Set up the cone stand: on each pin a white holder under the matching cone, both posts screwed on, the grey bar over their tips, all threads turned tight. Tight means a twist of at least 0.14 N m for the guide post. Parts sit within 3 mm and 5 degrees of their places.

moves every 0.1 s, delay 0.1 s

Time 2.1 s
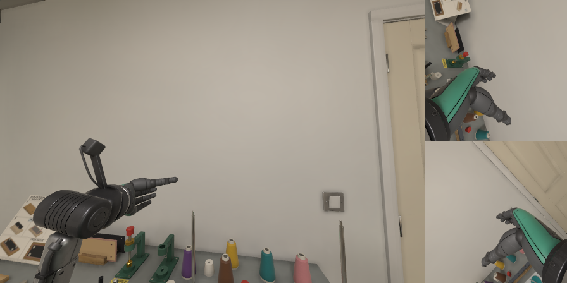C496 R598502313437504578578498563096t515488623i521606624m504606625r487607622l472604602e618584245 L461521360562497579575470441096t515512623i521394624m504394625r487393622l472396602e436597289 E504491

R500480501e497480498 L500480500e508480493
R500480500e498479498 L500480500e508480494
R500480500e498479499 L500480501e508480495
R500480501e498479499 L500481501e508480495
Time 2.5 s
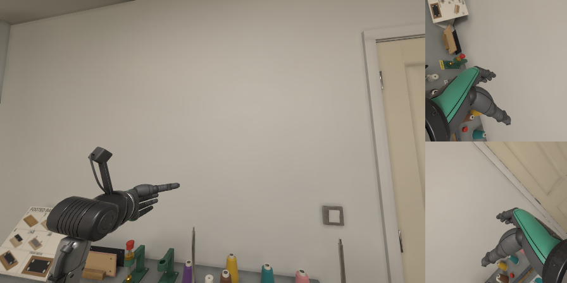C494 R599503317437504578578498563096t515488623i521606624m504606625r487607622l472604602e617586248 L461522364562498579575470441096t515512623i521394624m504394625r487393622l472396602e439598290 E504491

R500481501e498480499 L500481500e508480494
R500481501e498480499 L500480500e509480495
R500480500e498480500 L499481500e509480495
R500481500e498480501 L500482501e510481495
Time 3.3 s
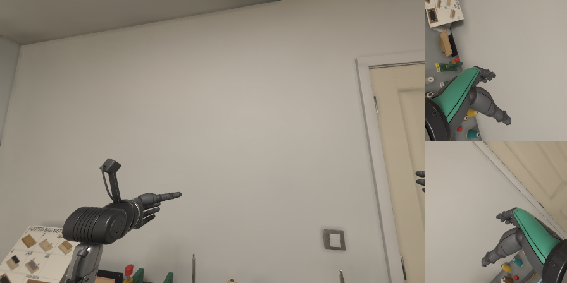C492 R599505323437505578578499563096t515488623i521606624m504606625r487607622l472604602e616588253 L462525370562498579575470441096t515512623i521394624m504394625r487393622l472396602e447601292 E504491

R500493500e496494502 L500494500e513493494
Re499498502 Le511498498
hold
hold
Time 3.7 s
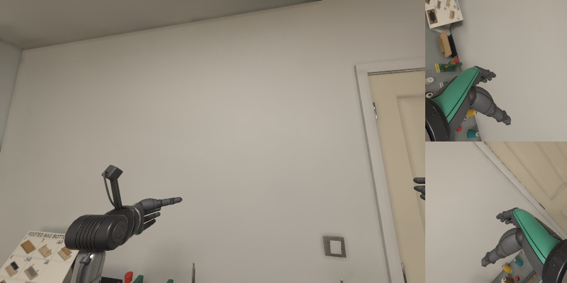C491 R599508324437505578578499563096t515488623i521606624m504606625r487607622l472604602e613590254 L462527371562498579575470441096t515512623i521394624m504394625r487393622l472396602e452602290 E504491

L500498500
hold
B501500500
R500499500 B505500500
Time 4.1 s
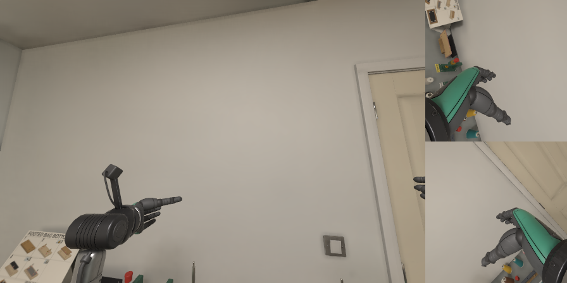C491 R599507324437505578578499563096t515488623i521606624m504606625r487607622l472604602e614590255 L462527371562498579575470441096t515512623i521394624m504394625r487393622l472396602e452601291 E504491

B512499500
B520498501
B527497501
B533497501
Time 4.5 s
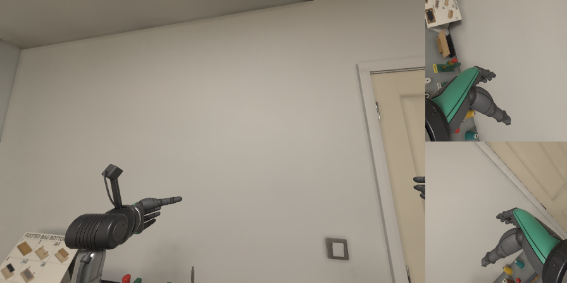C491 R599507324437504578578499563096t515488623i521606624m504606625r487607622l472604602e614590254 L462527371561498579575470441096t515512623i521394624m504394625r487393622l472396602e452601290 E504491

B537496500
B540496501
B540496501
B540496501
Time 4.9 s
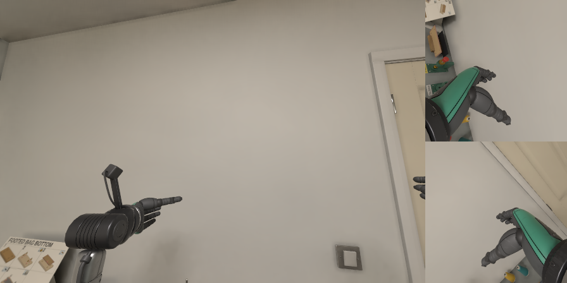C491 R599507324437505578578499563096t515488623i521606624m504606625r487607622l472604602e613590252 L462527371562498579575470441096t515512623i521394624m504394625r487393622l472396602e452601288 E504491

B537496501
B534497501
B528498501
B522498500
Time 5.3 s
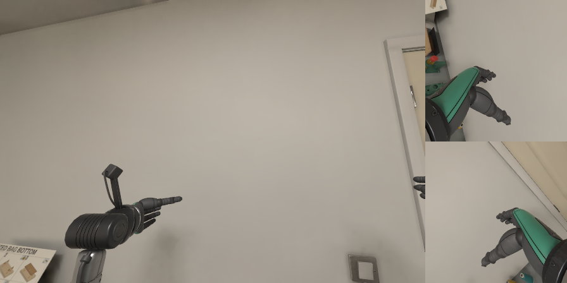C491 R599508324437505578578499563096t515488623i521606624m504606625r487607622l472604602e613590253 L462527371562499579575470441096t515512623i521394624m504394625r487393622l472396602e452601290 E504491

B514498500
B507499500
hold
hold
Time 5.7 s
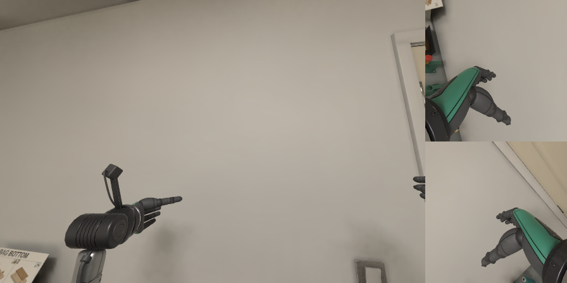C491 R599508324437505578578499563096t515488623i521606624m504606625r487607622l472604602e614590254 L462527371562498579575470441096t515512623i521394624m504394625r487393622l472396602e452601290 E504491

hold
hold
hold
hold
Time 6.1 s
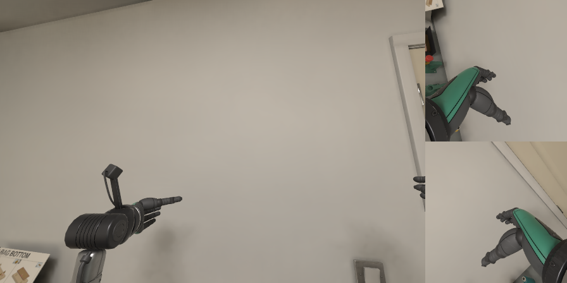C491 R599507324437505578578499563096t515488623i521606624m504606625r487607622l472604602e614590254 L462527371562498579575470441096t515512623i521394624m504394625r487393622l472396602e452601290 E504491

hold
hold
hold
E500513
